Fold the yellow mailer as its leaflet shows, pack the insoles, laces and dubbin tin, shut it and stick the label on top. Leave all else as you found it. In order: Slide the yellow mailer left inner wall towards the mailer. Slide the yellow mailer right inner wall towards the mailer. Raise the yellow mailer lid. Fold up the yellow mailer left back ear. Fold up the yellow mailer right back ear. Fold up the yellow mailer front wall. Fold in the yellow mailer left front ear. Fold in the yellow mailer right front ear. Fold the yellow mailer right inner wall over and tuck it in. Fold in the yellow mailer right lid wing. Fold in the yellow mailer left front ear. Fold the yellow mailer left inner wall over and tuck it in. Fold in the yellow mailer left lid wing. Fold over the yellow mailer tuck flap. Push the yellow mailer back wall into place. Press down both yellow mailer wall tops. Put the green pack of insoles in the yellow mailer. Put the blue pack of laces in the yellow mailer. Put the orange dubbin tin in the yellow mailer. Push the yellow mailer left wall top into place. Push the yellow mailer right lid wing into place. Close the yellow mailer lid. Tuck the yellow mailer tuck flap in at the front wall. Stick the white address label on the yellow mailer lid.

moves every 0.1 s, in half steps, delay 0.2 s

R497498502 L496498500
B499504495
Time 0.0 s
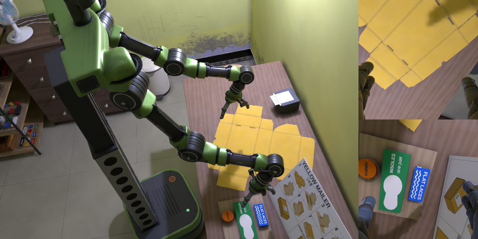C550 R534857417500600500591500541126t500425646i512574647m488574647e467781442 L520838532500600500409500459126t500575645i512426647m488426647e453755546

B497514483
B495528466
B493542451
L487494510 B492552439
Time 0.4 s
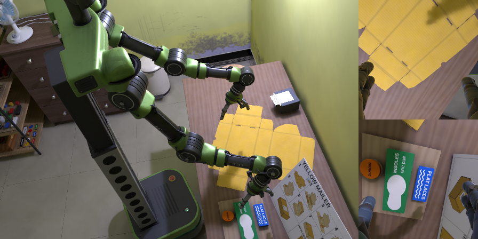C550 R528858413499600500593500537126t500425646i512574647m488574647e461781443 L519838529499600500407500463126t500575645i512426647m488426647e452755548

B491558432
B491559430
B491556433
R504502495 B493549441
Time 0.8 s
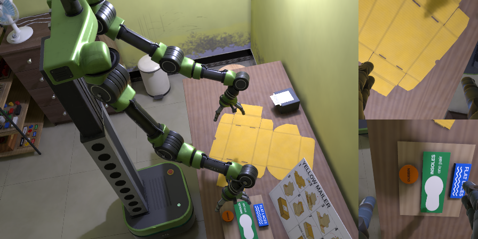C550 R492856409500600500599500516126t500425646i512574647m488574647e438781449 L508838524500600500401500484126t500575645i512426647m488426647e449755554

B494539452
B496526468
B498512485
hold
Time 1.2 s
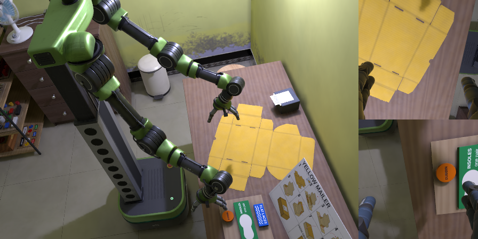C550 R474856408500600500600500504126t500425646i512574647m488574647e423781456 L504838521500600500400500496126t500575645i512426647m488426647e448754558

hold
hold
hold
hold
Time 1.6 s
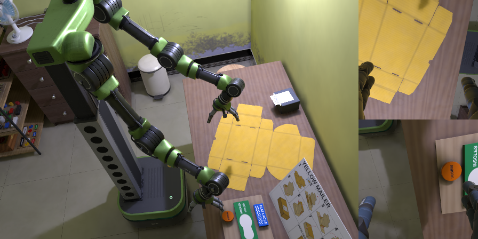C550 R474857407500600500600500504126t500425646i512574647m488574647e422781456 L504838519500600500400500496126t500575645i512426647m488426647e448754558

hold
hold
hold
hold
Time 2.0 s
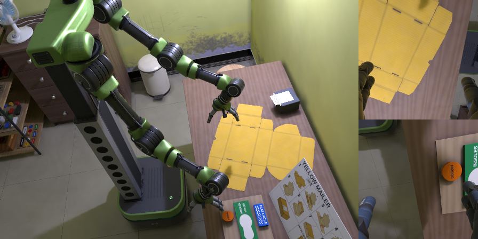C550 R474857408500600500600500504126t500425646i512574647m488574647e422781457 L504838520500600500400500496126t500575645i512426647m488426647e448755558

hold
hold
hold
Lt500501500i500499500m500499500
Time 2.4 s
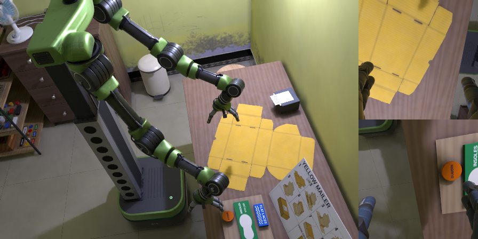C550 R474857407500600500600500504126t500425646i512574647m488574647e422781456 L504838519500600500400500496126t500575645i512426647m488426647e448755558

Lt500508496i500492496m500492496
Lt500518489i500482490m500482490
Lt500523484i500476485m500476485
Lt500520485i500479485m500479485
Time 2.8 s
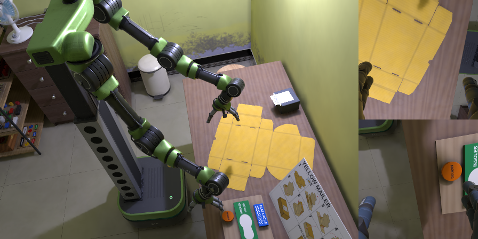C550 R474857408500600500600500504126t500425646i512574647m488574647e422781456 L504838520500600500400500496126t500583642i512419643m488419643e448755558

hold
Li500494495m500494495
hold
hold
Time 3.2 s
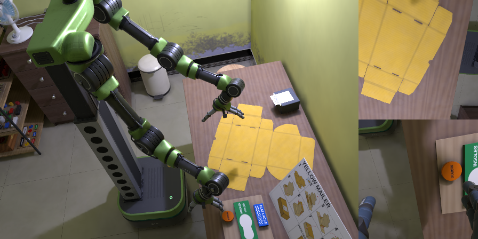C550 R474857408500600500600500504126t500425646i512574647m488574647e422781456 L504838520500600500400500496126t500602627i512398629m488398629e448755558

R522504515498510485500t500507500i500493500m500493500 L513504520492488498500
R552510531499522469500t500512500i500488500m500488500 L536512540484472495500
R583512554500538452500t500511500i500489500m500489500 L563520568474454490500
R602506571504550441500t500511499i500490499m500490499 L583524584466442485500
R607498585511560437500t500511500i500489500m500489500 L597520595461434479500
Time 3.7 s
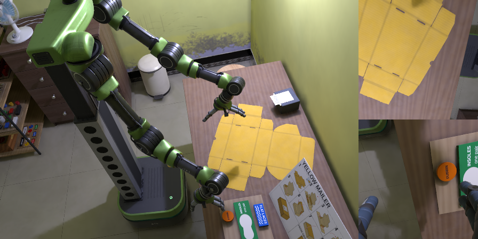C550 R479858410511599499599489496113t500434646i512564647m488564647e420782459 L508839523502600495401501487126t500602627i512397628m488397628e449756564

R605484590515566437500t500511500i500489500m500489500 L602512597460432474500
R598470594521568440500t500512500i500488500m500488500 L603500598462432469500
R591458593525570442500t500511500i500489500m500489500 L602488601464434465500
R587442594529570445500t500511500i500489500m500489500 L598474606468436463500
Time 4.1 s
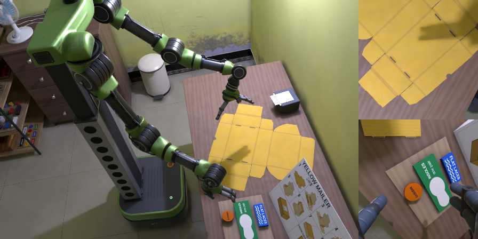C550 R499858425544590494582457462088t500447646i512552647m488552647e414786465 L525843538519595477414505449126t500602627i512397628m488397628e448763580

R583428591533570447500i500494500m500494500 L594462610471438464500
R582412589538568449500t500502500i500498500m500498500 L588452613475440464500
R578400587542566449500t500506499i500495499m500495499 L584446613477442463500
R574392587548564450500t500515497i500488498m500488498 L580440611480444461500
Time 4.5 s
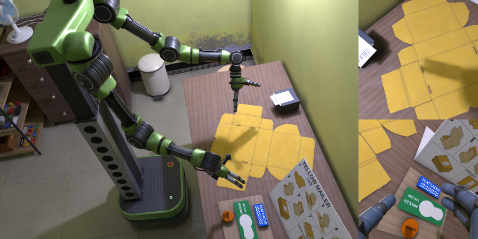C550 R517846442567572483536447423065t500459646i512541647m488541647e406790473 L546837559551582473445507417126t500602627i512397629m488397629e442770591

R567388587552560450500t500504500i500497500m500497500 L578436610481444458500
R562390587557556450500t500496501i500503501m500503501 L576432607485444456500
R556396583558552452500 L568436602489446456500
R547414572554544456500 L555444586494454460500
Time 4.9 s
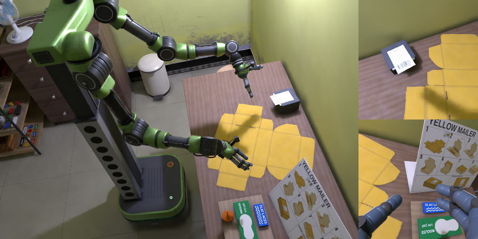C550 R528829455577559475496465406051t500467645i512535646m488535646e401791478 L559828576573567484473506404126t500602627i512397629m488397629e437774597

R538436556546534463500t500498500 L540458567496462468500
R521464534530522476500 L522474540498476480500
R509482516514510488500 L509486516
hold
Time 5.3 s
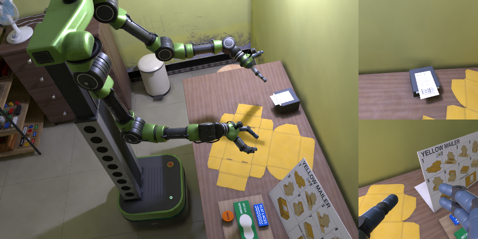C550 R537815467583548471467500406062t500460646i512539647m488539647e399791480 L569819592587549503501504400126t500602627i512397629m488397629e435775598

hold
hold
hold
hold
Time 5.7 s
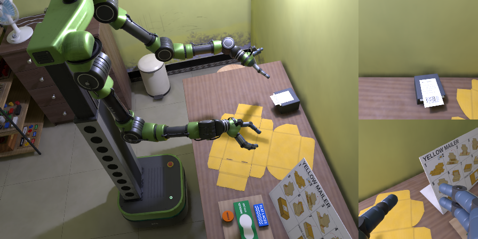C550 R538814468583547470464504407062t500460646i512539647m488539647e399791480 L569818593588547506504505400126t500602627i512397629m488397629e434775598

hold
R497496499 L496496500
hold
hold
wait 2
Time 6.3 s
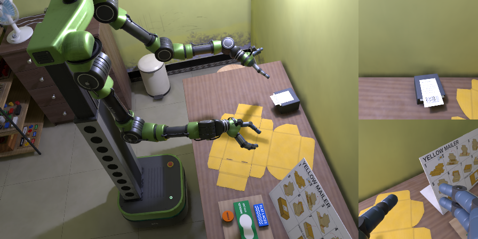C550 R538814468583547470464504407062t500460646i512539647m488539647e399791480 L569818593588547506504505400126t500602627i512397629m488397629e434776598

R498500501 L497500499
R498508501e504508500 L497508499e504506500
R498518501e504520500 L497518499e504516500
R497530499e503532501 L497530499e504530500
R497540499e503542501 L498540501e504540500
R497550499e503548501 L498550501e504546500
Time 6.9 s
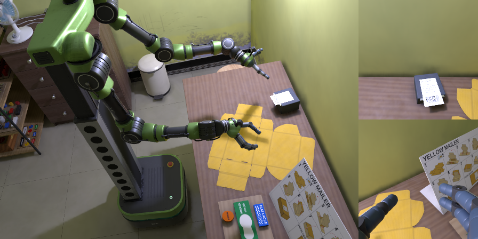C550 R538816468583547470464504407062t500460646i512539647m488539647e399794480 L569820593588547506504505400126t500602627i512397629m488397629e434778598

R498560501e503552501 L498558501e505548502
R498562501e503552501 L497562499e507548501
R498558501e504552500 L497556499e505548502
R497552499e504552500 L497550499e504548500
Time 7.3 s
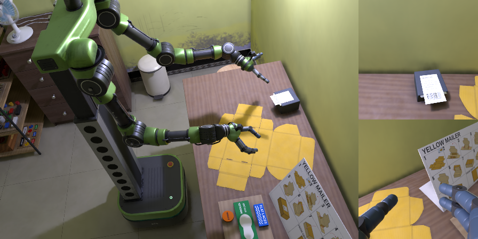C550 R538825468583547470464504407062t500460646i512539647m488539647e399803480 L569829593588547506504505400126t500602627i512397629m488397629e435787598

R497550499e504552500 L497548499e504548500
R497548499e504552500 L497548499e503550501
R498548501e504552500 L498548501e503550501
R498550501e504552500 L498550501e504550500
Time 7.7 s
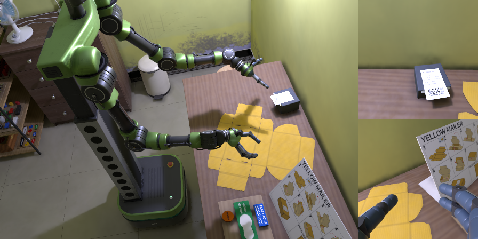C550 R538835468583547470464504407062t500460646i512539647m488539647e399812480 L569839593588547506504505400126t500602627i512397629m488397629e435796598

R498552501e503552501 L498552501e504550500
R498552501e503552501 L497550499e503550501
R497552499e503552501 L497550499e503550501
R497552499e503552501 L497550499e503550501
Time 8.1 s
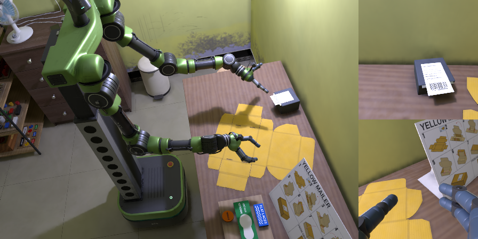C550 R538845468583547470464504407062t500460646i512539647m488539647e399821480 L569849593588547506504505400126t500602627i512397629m488397629e435805598

R497548499e503552501 L498550501e503550501
R498552501e503552501 L498552501e504550500
R498550501e503552501 L498550501e503550501
R498550501e503552501 L497550499e503550501
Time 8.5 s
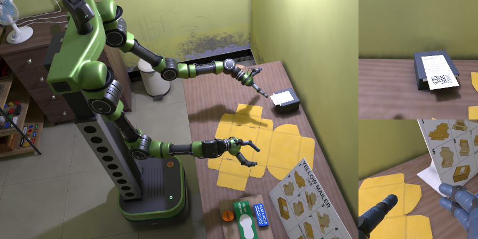C550 R538853468583547470464504407062t500460646i512539647m488539647e399831480 L569857593588547506504505400126t500602627i512397629m488397629e435814598

R498548501e503552501 L497548499e503550501
R497550499e503552501 L497548499e503550501
R497550499e503552501 L497548499e503550501
R497550499e503552501 L498550501e503550501
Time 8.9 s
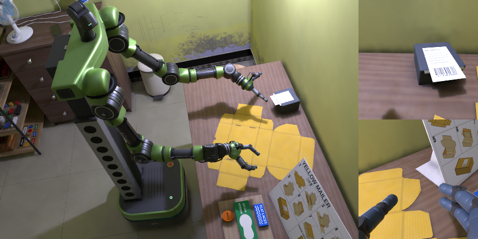C550 R538863468583547470464504407062t500460646i512539647m488539647e399840480 L569868593588547506504505400126t500602627i512397629m488397629e435824598

R498548501e504552500 L498548501e503550501
R498542501e504552500 L498542501e503552501
R498532501e504546500 L498532501e500546500
R499520498e504530500 L497520499e500530500
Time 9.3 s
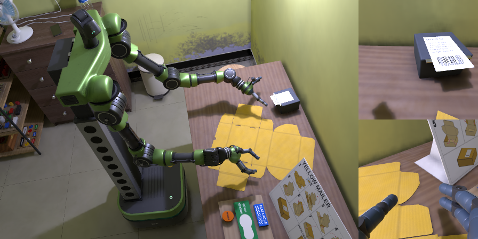C550 R537872468583547470464504407062t500460646i512539647m488539647e399849480 L569876593588547506504505400126t500602627i512397629m488397629e435833598

L497510499
hold
R498500501
hold
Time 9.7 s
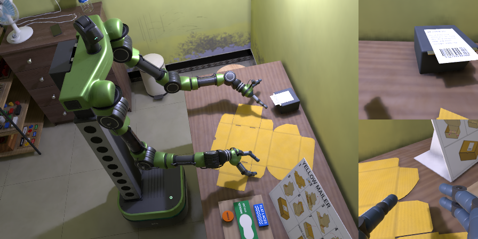C550 R538875468583547470464504407062t500460646i512539647m488539647e399853480 L569879593588547506504505400126t500602627i512397629m488397629e434837598

R498500501
hold
R497502499 L497504499
R495512498 L495528496502502499500
R494526497 L492554490
R492540493 L491568491
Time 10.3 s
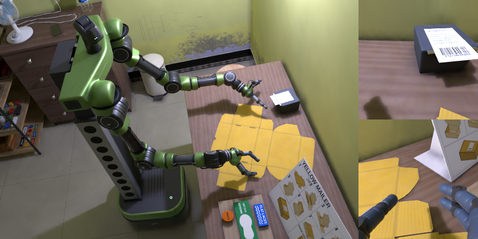C550 R537876468583547470465504407062t500460646i512539647m488539647e399853480 L569880592588547506504505400126t500602627i512397629m488397629e435837598

R489550492502502499500 L484562493
R489548492 L469544499500498500500
R489542497 L450528500500496500500
R490532499 L429512503500492500500
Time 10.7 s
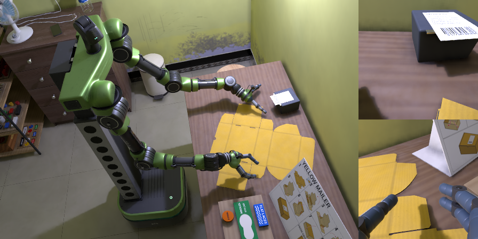C550 R536882466583547470464504407062t500460646i512539647m488539647e398853480 L568890591588547505503505400126t500602627i512397629m488397629e435836598

R487526501 L415504504500490500500
R479518503500496500500 L405502503500488500500t500501499
R469512501500492500500 L403502503502488499500
R460504502500488500500 L403502503502488499500t500502499
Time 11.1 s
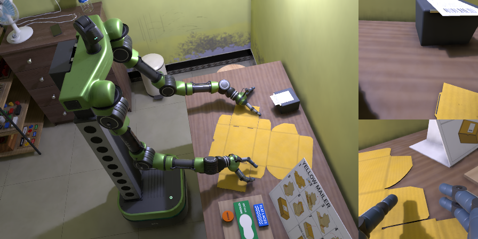C550 R534889466583546470464504407062t500460646i512539647m488539647e396853480 L554893592588547510509505401126t500602627i512397629m488397628e419846596

R452502500500484500500 L403502503502488499500
R446502502500482500500 L403502503502488499500t500501499
R444502502500482500500 L402502502500488500500
R444502502500484500500 L403502503500488500500
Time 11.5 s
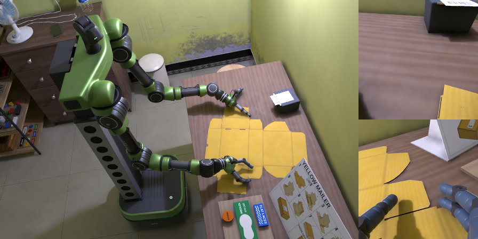C550 R528889467585546476471504404062t500460646i512539647m488539647e390854481 L539893593587547516515505401126t500604626i512397629m488397628e401852594

R445502501501484502500 L405502503502488499500
R445502501501484502500 L403502503502488499500
R445502501503484501500m500500499 L403502503502488499500t500499500
R444502502502484499500 L403502503500488500500
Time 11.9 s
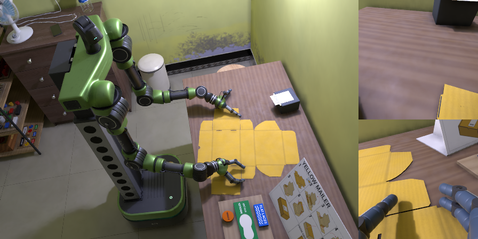C550 R519889467587546485481504402062t500460646i512539647m488539647e383854483 L523893593586546522523505403126t500604626i512397629m488397628e384854593

R444502502500482500500 L403502503500488500500
R445502501500482500500m500502500 L403502503502488499500
R444502499501482502500 L403502503503488501500t500504497
R445502501501484502500 L403502503503488501500t500505496m500501500
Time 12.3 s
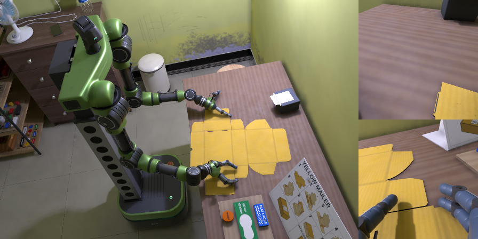C550 R509889467589546494491504400062t500460646i512539647m488538646e378854485 L507893594584547528530504405126t500599629i512397629m488397628e367853592

R445502501501484502500m500503501 L403502503500486500500t500505496
R453502501500486500500 L403502503500486500500t500503497
R459502500500490500500 L408502503502488499500
R468502500 L414502502502490499500t500501499m500497498
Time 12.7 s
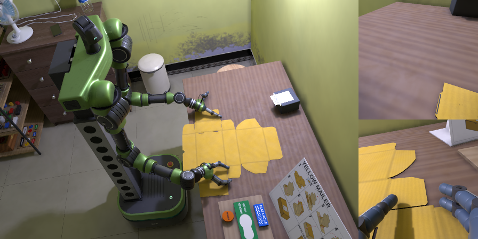C550 R499889468589546504502504400063t500460646i512539647m488540647e374853488 L488893595581547536538505408126t500604626i512397629m488400630e352849593

R474502498501498502500 L425502501500492500500m500496497
R476502498 L440504499
R480498497 L461498499m500498498
R490488499m500500499 L494482501t500500499
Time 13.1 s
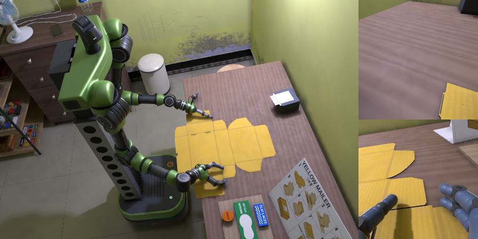C550 R494889467589546506505503400063t500460646i512539647m488540647e372853490 L475893595579547540543504410126t500604625i512397629m488398628e340845596

R505476504502498499500 L533468507502504499500t500499500
R515470523500488496500m500499500 L586472511501510497500m500499499
R522474547498476492500 L625486519500516496500t500502498
R524484571496464489500 L650496522500520496500m500499500
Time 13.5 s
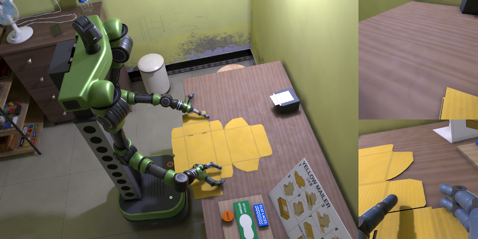C550 R494886468589546508507504400063t500460646i512539647m488540646e372853490 L478889596580546539541505409126t500600629i512397629m488398629e342846594

R524490585495456487500 L656498525499522494500
R525492589495452487500 L656498525499522494500
R523492590497452486500 L656498525499522494500
R525492589497452486500 L655498523500520496500m500501500
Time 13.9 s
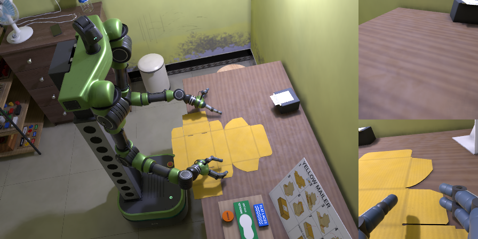C550 R498884482587540528530500405062t500460646i512539647m488539647e377854486 L505889599586543528530503405126t500600629i512397629m488397628e367853591

R524492592496452484500 L653498524498520497500
R526492591496452484500 L653500524498520497500
R525492589495454487500 L653500524497522495500
R523492583495456487500 L653498524499522494500
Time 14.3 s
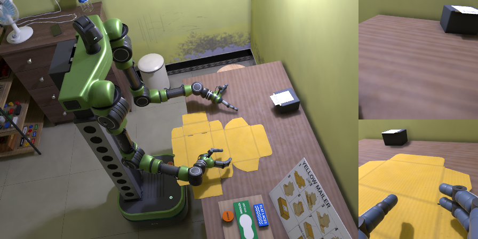C550 R502882497581534548553494415062t500460646i512539647m488539647e386854482 L530889603589541519519502402126t500600629i512397629m488398629e396853595

R521492578496460489500 L648498523500520496500
R516494562497466490500 L625498519501518497500
R510494547498474492500 L596498515499514498500
R505496525 L552498507
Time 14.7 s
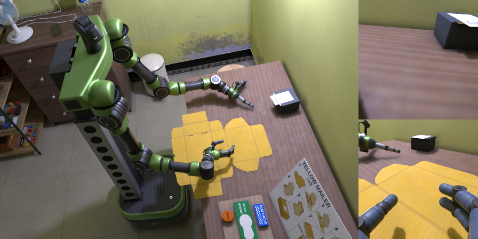C550 R506881512568530566572487432062t500460646i512539647m488539647e397853480 L557889607592538507507501400126t500600629i512397629m488398629e426841603

L520496503
L500498500
hold
hold
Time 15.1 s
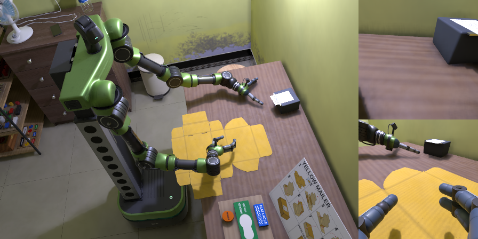C550 R507881517563528572577485438062t500460646i512539647m488539647e400853480 L566889608593537502502501400126t500600629i512397629m488398629e436834606

hold
hold
hold
hold
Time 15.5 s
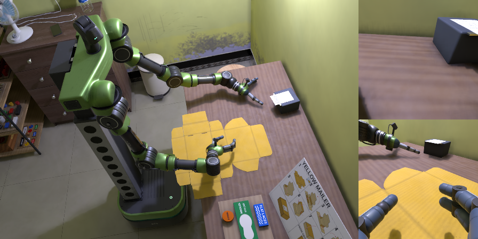C550 R507881516563529572577485438062t500460646i512539647m488539647e401853480 L566889608593537502502501400126t500600629i512397629m488398629e437834606

R499500498 B499500500
B491498500
B478496500
B464493500
B452490501
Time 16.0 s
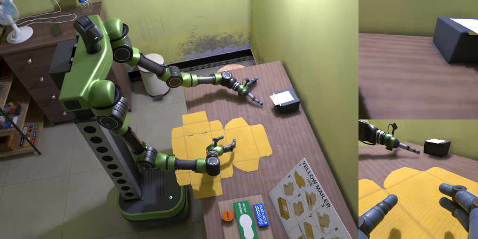C550 R506882516563529572577485438062t500460646i512539647m488539647e397853479 L565890608593538502502501400126t500600629i512397629m488398629e433835605

B443488501
B439487501
B440488500
B445489500
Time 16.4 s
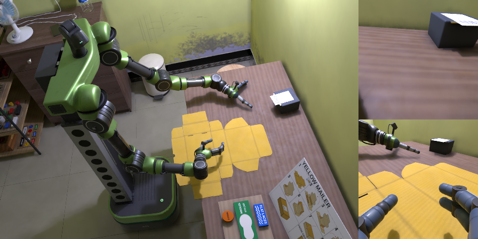C550 R484881511563528572577485438062t500460646i512539647m488539647e374853473 L543889603593537502502501400126t500600629i512397629m488398629e410835600

B453491500
B464492500
B477495500
hold
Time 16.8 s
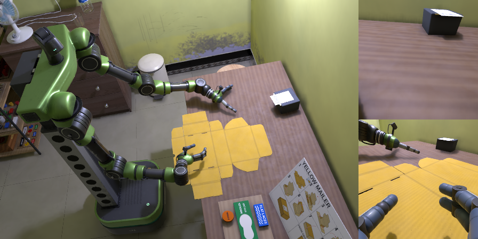C550 R462881506563528572577485438062t500460646i512539647m488539647e355853468 L521889598593537503502501400126t500600629i512397629m488398629e391834595

hold
hold
hold
hold
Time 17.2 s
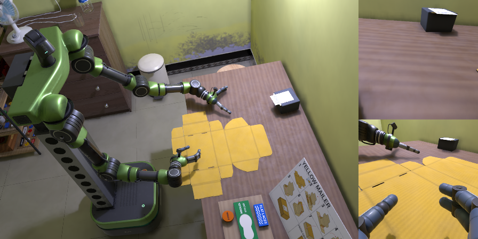C550 R459881505563529572577485438062t500460646i512539647m488539647e353853468 L518889597593537503502501400126t500600629i512397629m488398629e389834594

hold
hold
hold
hold
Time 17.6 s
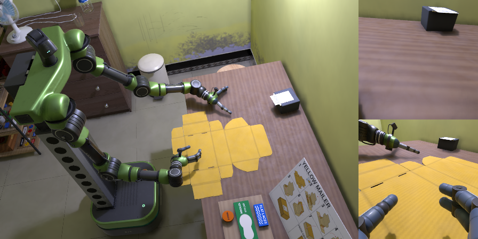C550 R459881505563528572577485438062t500460646i512539647m488539647e352853468 L518889597593537502502501400126t500600629i512397629m488398629e388834594

hold
hold
hold
R492522498
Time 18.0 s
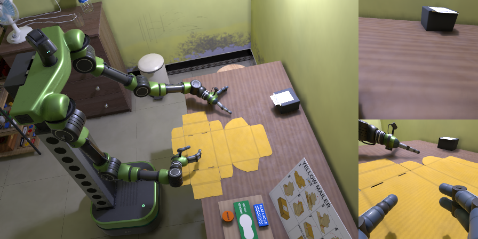C550 R459881505563529572577485438062t500460646i512539647m488539647e353853468 L518889597593537503502501400126t500600629i512397629m488398629e388834594

R487546498
R487554498
R490544499
R493528499501500493500
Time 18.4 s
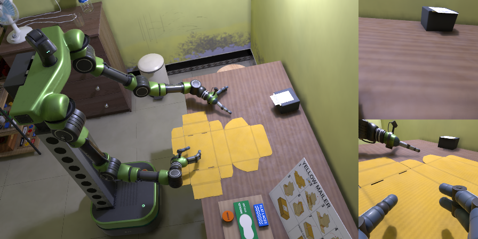C550 R458886505563528572577485438062t500460646i512539647m488539647e352853468 L518889597593537502502501400126t500600629i512397629m488398629e388834594

R495518498501500486500
R493510499502500476500
R493510499502500471500 L498498497
R493508499501500469500 L501498477
